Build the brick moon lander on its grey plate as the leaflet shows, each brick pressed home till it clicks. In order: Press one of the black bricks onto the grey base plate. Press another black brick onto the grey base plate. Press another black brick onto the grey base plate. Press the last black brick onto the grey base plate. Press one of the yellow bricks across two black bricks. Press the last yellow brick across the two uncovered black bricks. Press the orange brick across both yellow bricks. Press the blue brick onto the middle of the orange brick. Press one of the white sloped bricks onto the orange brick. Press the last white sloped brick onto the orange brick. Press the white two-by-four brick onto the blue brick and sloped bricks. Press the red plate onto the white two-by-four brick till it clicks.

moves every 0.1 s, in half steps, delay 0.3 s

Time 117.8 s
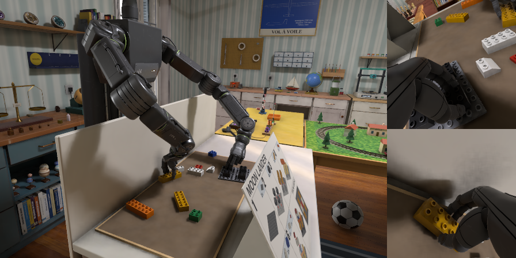C516 R480614475509599507438500578026t511520604i520558605m505558605r492536548l482535543e460524408 L544612497471596507526500597026t513481604i521443605m505442605r491465547l482465543e521526556

hold
L497496501
L497492501
L498492499500502500500
L498494496500504500500
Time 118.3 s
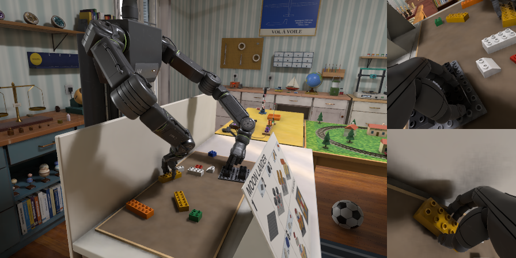C516 R480614475509599507437500578026t512520604i520558605m505558605r492536548l482535543e460524408 L544612497472596508526500597026t513481604i521443605m504443605r491465547l482465543e521526556

L498500496
L497504498
L497504501
L500502500
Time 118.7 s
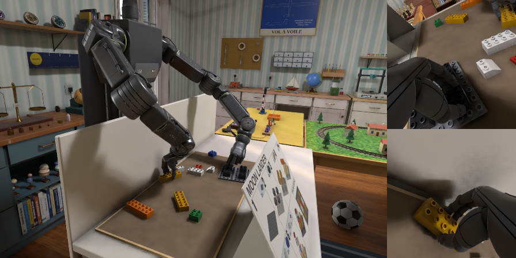C516 R480614475509599507437500578026t512520604i520558605m505558605r492536548l482535543e460524408 L544611496471596508527500596026t513481604i521443605m504443605r491465547l482465543e522526555

hold
Rt505528489i498485496 L496500500
L494500501
L493500503
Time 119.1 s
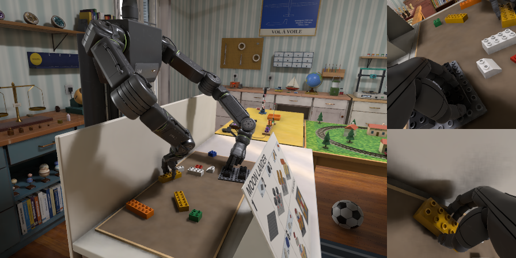C516 R480614475509599507437500578026t512520604i520558605m505558605r492536548l482535543e460524408 L544612496472596508527500596026t513481604i521443605m504443605r491465547l482465543e521527554

L497500505
L498500506
L500502504
L499504502
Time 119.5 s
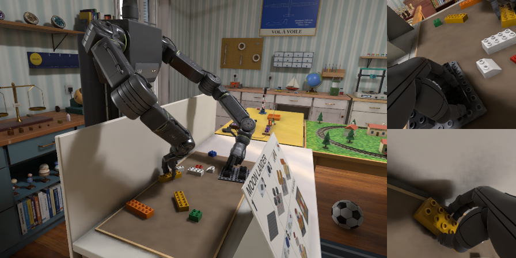C516 R480614475509599507437500578026t512520604i520558605m505558605r492536548l482535543e460524408 L543612496472596508527500596026t513481604i521443605m504443605r491465547l482465543e521527555

hold
Lt501472490m500513495
hold
hold
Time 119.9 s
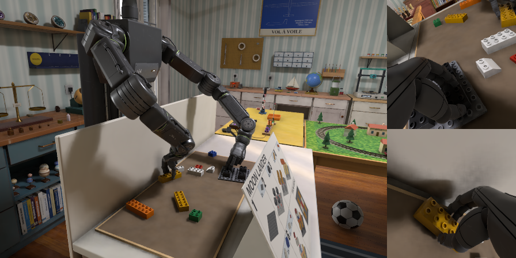C516 R480614475509599507437500578026t513520604i520558605m505558605r492536548l482535543e460524408 L544612496472596508527500596026t513481604i521443605m505443605r491465547l482465543e521527554

L497496501e505492496
L497492501e507490500
L497492498
L498494496
L497498498
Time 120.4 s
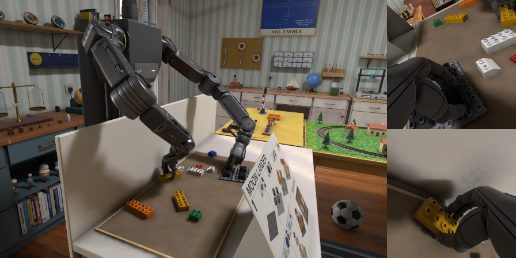C516 R480614475509599507437500578026t513520604i520558605m505558605r492536548l482535543e460524408 L543612496472596508527500596026t512481604i521443605m505442605r491465547l482465543e522526554

L497502498
L498504499
L500502500
L498500499
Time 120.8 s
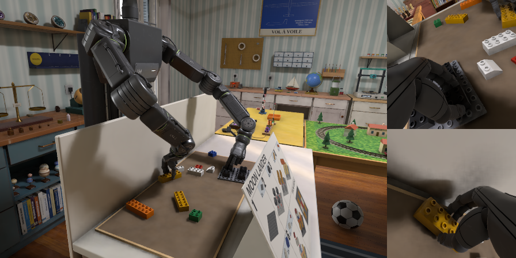C516 R480614475509599507437500578026t513520604i520558605m505558605r492536548l482535543e460524408 L543612496472596508527500596026t512481604i521443605m505442605r491465547l482465543e522526554

L496500500
L494500501
L495500504
hold
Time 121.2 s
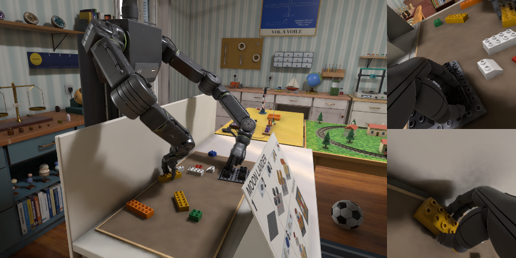C516 R480614475509599507437500578026t513520604i520558605m505558605r492536548l482535543e460524408 L543612495472596508527500596026t512481604i521443605m505442605r491465547l482465543e521526553

L498502506
L498504503t504472490i497514496
hold
L497504501
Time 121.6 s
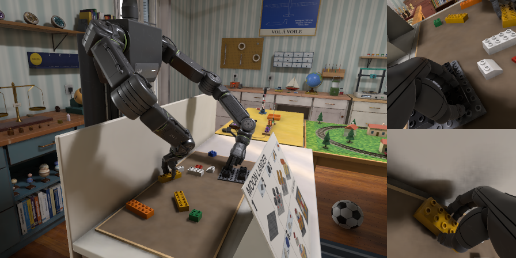C516 R480614475509599507437500578026t513520604i520558605m505558605r492536548l482535543e460524408 L543612496472596508527500596026t512481604i521443605m505442605r491465547l482465543e521526554

hold
hold
Lt504469488i498516495m500515493
L497506501t504467487i498517495m500517493
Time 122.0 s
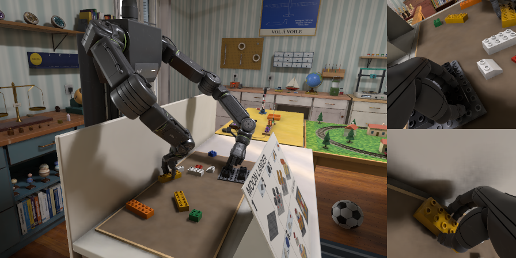C516 R480614475509599507437500578026t513520604i520558605m505558605r492536548l482535543e460524408 L543612496472596508527500596026t512481604i520443605m505442605r491465547l482465543e521526553

L497508501t504466486
L496512502
L496514502
L496518502
L496522502
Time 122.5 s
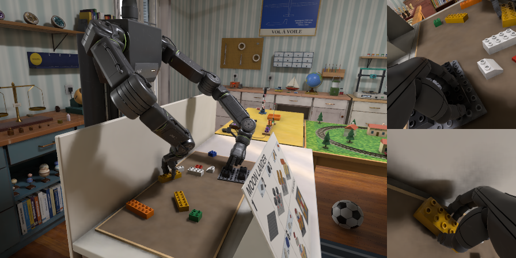C516 R480614475509599507437500578026t513520604i520558605m505558605r492536548l482535543e460524408 L544612496472596508527500596025t513481604i520443605m506443605r491465547l482465543e521527552

L496524502
L495524504
hold
hold
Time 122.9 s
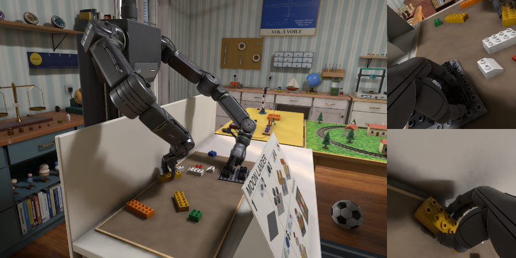C516 R479614475509599507437500578026t513520604i520558606m505558605r492536548l482535543e461524408 L544613495472596508527500596025t514481604i521443605m507443604r491465547l482465543e520527550

L495512504t501481495i499509498m499508498
L495504504t500499500i500499500m500500501
L495500504t500501500m500499500
R500498500t503527490i498484495 L495496504t500501500i500498500m500498500
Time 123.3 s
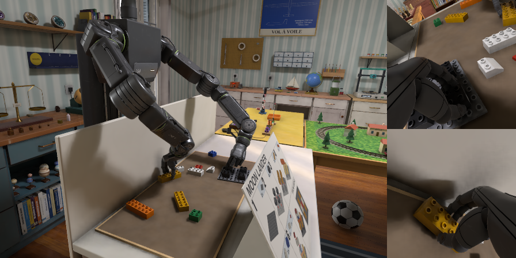C516 R479614475509599507437500578026t513520604i520558606m505558605r492536548l482535543e461524408 L544613495472596508528500596026t514482604i521443605m507443604r491465547l482465543e520528550

R504486498 L495494504t500501500i500498500m500498500
R509468496 L496490502t500502500i500497500m500497501
R523442493500504500500e509464482 L496478502t500507500i500492500m500491501r500500501l500500502
R539424494500508500500e514456483 L496464502t500511500i499487500m499486501r500501505l500501503
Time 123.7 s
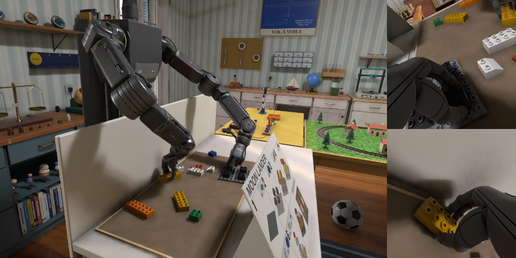C516 R480613475509599507437500578026t513520604i521558606m505558605r492536548l482535543e460524407 L543612495472596508527500596031t513484604i521441605m507441604r491465547l482465543e521527553

R564428503500518500500e521462492 L497440508498502499500i499489500l500502505
R585444516499528502500e530478509 L495420516498504499500t499505500m499494500r500501502e532440558
R597468526499536502500e536494525 L486416541494512494500r500500502l500500502e528434582
R600486533499540502500e538504534 L475424569492520490500i500499500l501500501
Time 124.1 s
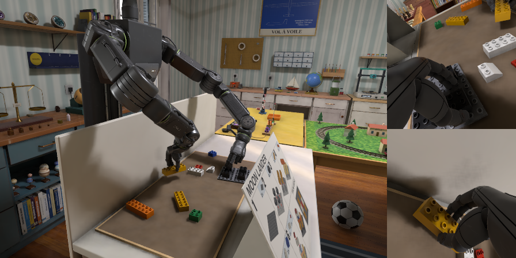C516 R487601474509599507441500581026t513520604i521558606m505558605r492536548l482535543e462517404 L543607496472596508528500596052t513494604i520429605m506428605r491466551l482466546e524522559

R599496535500542500500e539508539 L467450593489526488500l501500501
R599500535500544500500 L461472606488530485500r500500502l501500501
R599500535499544497500 L458490613489532484500l500500502
R597500534499544497500 L458496613489534484500
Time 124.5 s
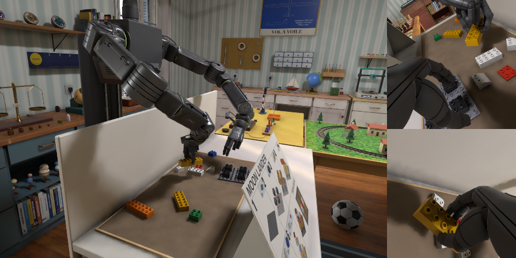C516 R507598480509600504465500594026t513520604i521558606m505558605r492536548l482535543e469517410 L539593508480598506539503592056t512495604i520427605m506427605r491466553l482467549e528511576

R597500534499544497500 L458502613492534483500r500500501e466480587
R599500535499544497500 L461508610492534483500e465482577
R599500535499544497500 L464528598494530484500r500501501
R598502532499544497500e540504568 L470546580496524488500
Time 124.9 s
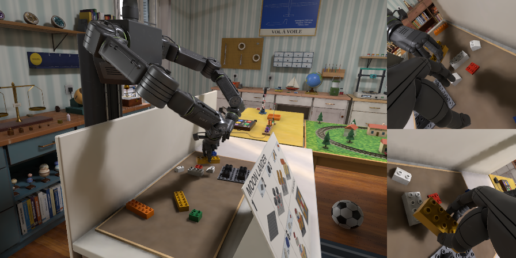C516 R526598486510600501492500600026t513520604i521558606m505558605r492536548l482535543e476518418 L533592529492600502558503582056t512495604i520427605m506427605r491466555l482467550e522507595

R594510531499542497500e535508575 L480552554498516492500
R587522527500538496500e528516582 L489544529500510496500
R564532519500528496500e516526575 L492526512
R540532511499518497500
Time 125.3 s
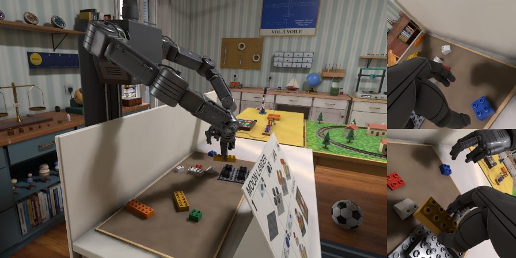C516 R542598491510599498516501599026t513520604i521558606m505558605r492536548l482535543e483519430 L529599541499600500568501574056t512495604i520427605m506427605r491467556l482467550e517507604

R516524505499510497500 L496500500500500500500
L497498498
hold
Rt502527490
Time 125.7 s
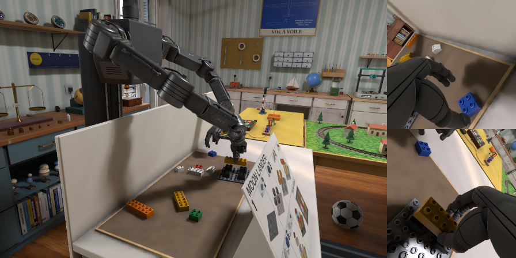C516 R551603494510599497529500596026t513520604i521558606m505558605r492536548l482535543e485523441 L528602543500600500569500572056t512495604i520427605m506427605r491467556l482467550e516509603

hold
hold
hold
R497498498
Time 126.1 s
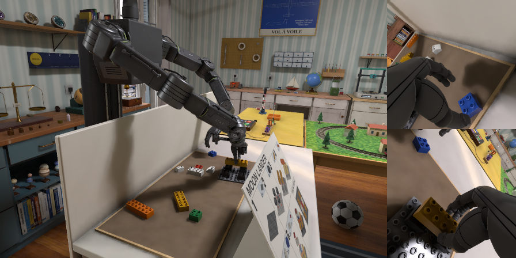C516 R551604494511599496530500595026t512520604i521558605m505558605r492536548l482535543e485523441 L528602543500600500569500572056t512495604i520427605m506427605r491467556l482467550e516509603

L497498498
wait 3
R496502500
R497508501
R497510501
R497510501
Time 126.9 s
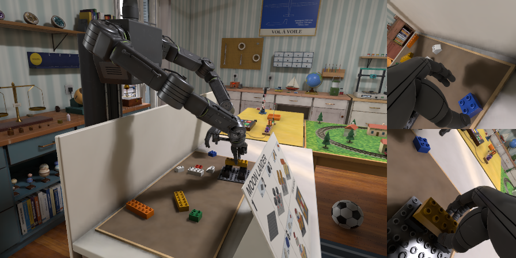C516 R551604494511599496530500595026t512520604i521558605m505558605r492536548l482535543e485524441 L528602543500600500569500572056t512495604i520427605m506427605r491467556l482467550e516509603

R496506500
R494504498
R496500500
R497500501
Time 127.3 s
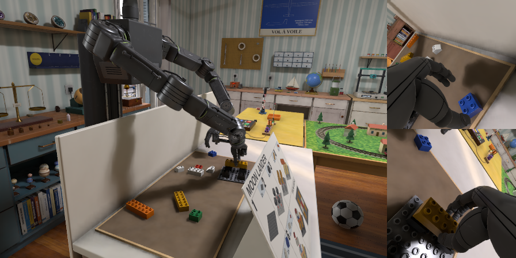C516 R551606494511599497530500595026t512520604i521558605m505558605r492536548l482535543e485525443 L528602543500600500569500572056t512495604i520427605m506427605r491467556l482467550e516509603

R501500498
R500500496
R499500494
R494502494
R495502497
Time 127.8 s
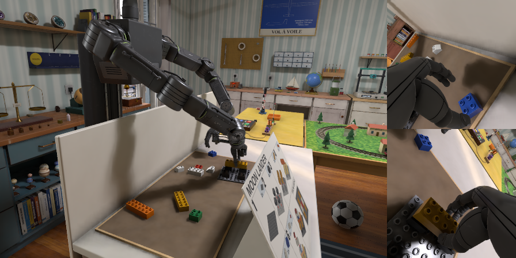C516 R551606494511599497530500595026t512520604i521558605m505558605r492536548l482535543e485525444 L528602543500600500569500572056t512495604i520427605m506427605r491467556l482467550e516509603

R496504500
hold
hold
L498500499
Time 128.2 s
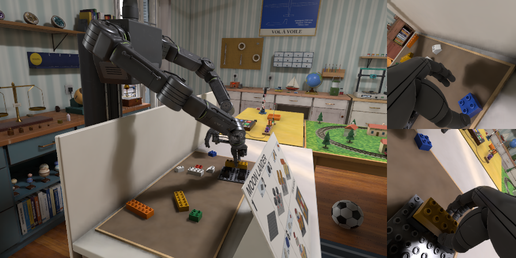C516 R551607494511599497530500595026t512520604i521558605m505558605r492536548l482535543e485525444 L528602543500600500569500572056t512495604i520427605m506427605r491467556l482467550e516509603

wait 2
Rt505531488i497482494m500486495
R496504500t505533487i497481494m500484494
R496508500t505534486i497481493
R496510500
R496514500
R497516498
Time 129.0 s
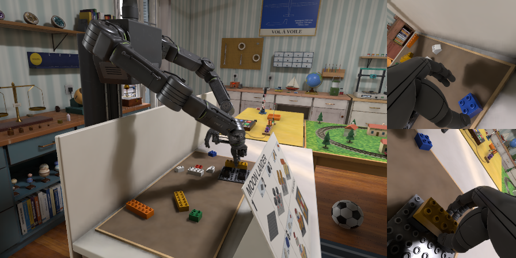C516 R551607494511599497530500595026t512520604i520557605m506558605r492536548l482535543e485526444 L528602543500600500569500572056t512495604i520427605m506427605r491467556l482467550e516509603

R497520498
R496520500
R496520500
hold
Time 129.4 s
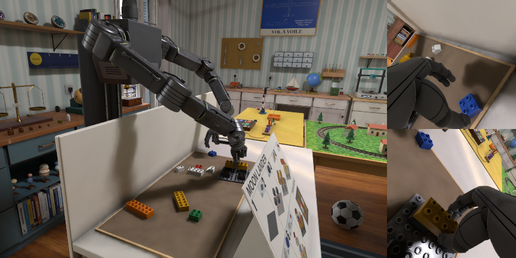C516 R551608494512599497530500595026t512519604i519557605m506557604r492536548l482535543e484527445 L528602543500600500569500572056t512495604i520427605m506427605r491467556l482467550e516509603

hold
R497512498t503527491i499487496m499489496
R497504498t501510498i500496499m500496499
R497502498t500499500i500501500m500501500
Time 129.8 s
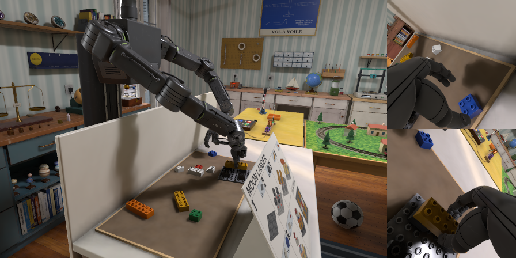C516 R551608494512599497530500595025t512519604i519556605m506557604r492536548l482535543e484527446 L528602543500600500569500572056t512495604i520427605m506427605r491467556l482467550e517509603

R495498497t500499500m500501500
R495496497t500499500i499502500m500502500
R495488497t500499500i500502500m500502500
R496476500t500494499i500506500m500506500r500499501l500500501
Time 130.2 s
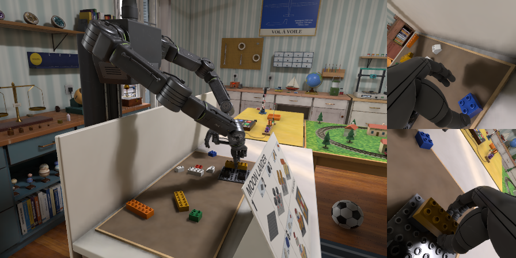C516 R552608494511599496530500595029t512516604i519558605m506558604r492536548l482535543e484527445 L528603543500600500569500572056t512495604i520427605m506427605r491467556l482467550e516509603

R496460500t501490500i500511501m500511501r500499504l500499503
R497434501t501490500i500513500m499513501r500499503e516452460
R497410501m499509501l501499504
R497390498i501504500r500498503l501499503
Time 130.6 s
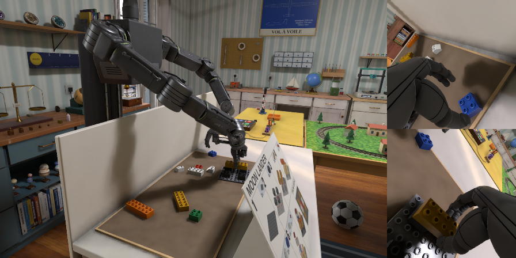C516 R551606494511599496530500595037t512513604i519563605m506563604r492535548l482535544e485524442 L528602543500600500569500572056t512495604i520427605m506427605r491467556l482467550e516509603

R495380497l501499503
R494374491502502501500e510414452
R490376482502506501500r500500502
R484386461502514501500t500500501l500500501
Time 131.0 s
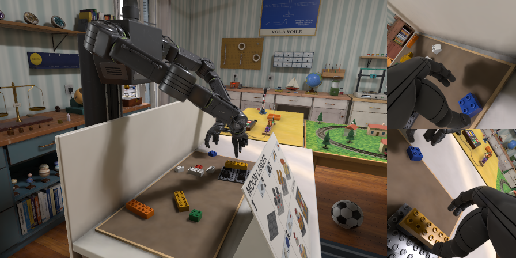C516 R551589494512599496530500595056t513505604i520574605m505574605r492533552l482533548e488511432 L528602543500600500569500572056t512495604i520427605m506427605r491467556l482467550e516509603

R478398441503522502500
R471422415505530503500r500501501e458430421
R465444399506538506500
R461468390506542506500
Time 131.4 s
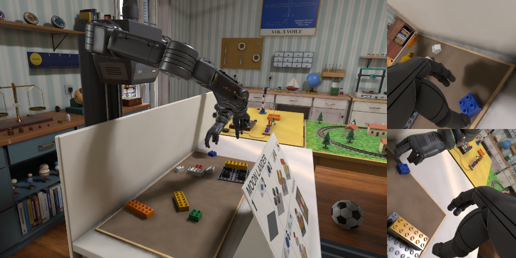C516 R549566488511599496537499593057t513504605i520574605m505574605r492533555l482533550e486495421 L528602543500600500569500572056t512495604i520427605m506427605r491467556l482467550e516509603

R457484389506542506500
R447494393505542503500
R434498399504542505500
R417498411504540505500
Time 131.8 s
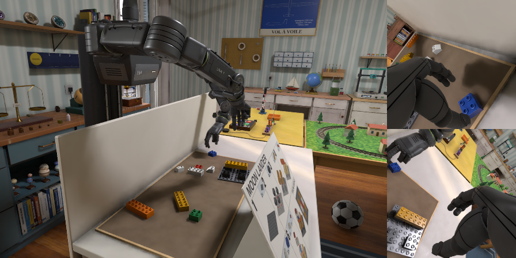C516 R544559472508600497556498583057t513505605i520573605m505574605r492534555l482533550e475486406 L528602543500600500569500572056t512495604i520427605m506427605r491467556l482467550e516509603

R403500421504538505500e398496440 Le500502496
R395500430502536504500
R392502436502534504500
R391510440501534506500
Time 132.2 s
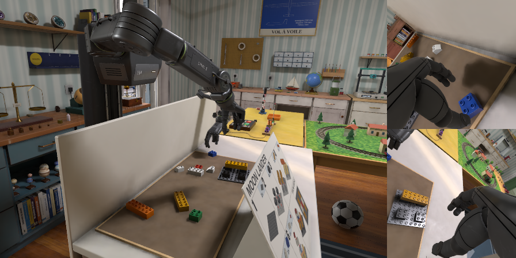C516 R529558452505600499577497563057t513505605i520573605m505574605r492534555l482533550e458484394 L528602543500600500569500572056t512495604i520427605m506427605r491467556l482467550e516509603

R393518441501534506500
R400538445501532506500
R409558449500528504500
R425582457500522504500
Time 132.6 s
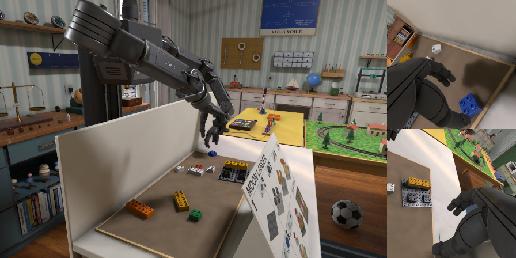C516 R513559442503600500588497547057t513505605i520573605m505574605r492534555l482533550e435487386 L528602542500600500569500572056t512495604i520427605m506427605r491467556l482467550e516509603

R442600468501518503500
R464612479501512503500
R478618486499508502500e523550508
R487616491e531554510
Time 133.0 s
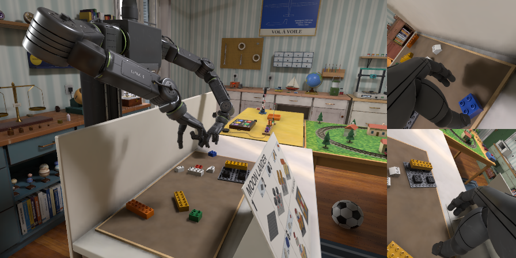C516 R496573433501600500595499531057t513505605i520573605m505574605r492534555l482533550e422493385 L528602542500600500569500572056t512495604i520427605m506427605r491467556l482467550e516509603

R490608494500502500500e529556514
R492584497500502500500
R494558498
R496532500
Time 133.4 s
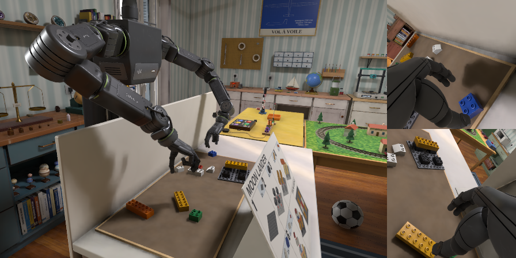C516 R493592431500600500596500527057t513505605i520573605m505574605r492534555l482533550e426503387 L528602542500600500569500572056t512495604i520427605m506427605r491467556l482467550e516509603

hold
hold
hold
hold
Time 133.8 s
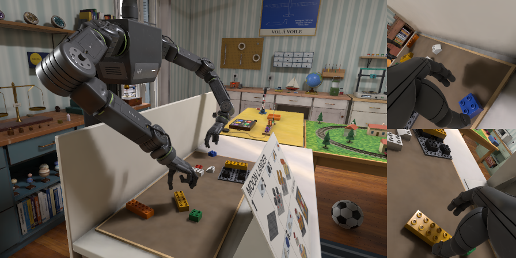C516 R492602430500600500596500526057t513505605i520573605m505574605r492534555l482533550e428508388 L528602542500600500569500572056t512495604i520427605m506427605r491467556l482467550e516509603

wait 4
Re510496499
Re523486498
Re534480498
Re543474499
Re548470500
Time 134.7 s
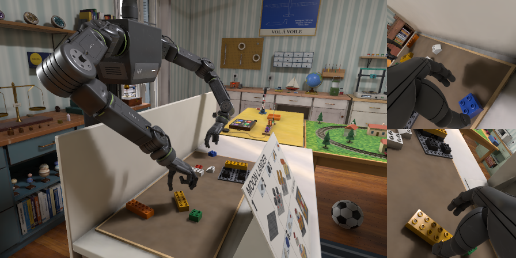C516 R492602430500600500596500526057t513505605i520573605m505574605r492534555l482533550e429507388 L528602542500600500569500572056t512495604i520427605m506427605r491467556l482467550e516509603

Re547470501
Re538478503
hold
hold
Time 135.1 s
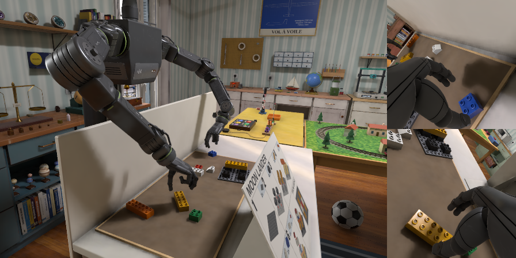C516 R493602430500600500596500526057t513505605i520573605m505574605r492534555l482533550e436502388 L528602542500600500569500572056t512495604i520427605m506427605r491467556l482467550e516509603

hold
R500502500t500499500m500499500
R500516500t500503500i500495500m500495500
R502532501e497534508
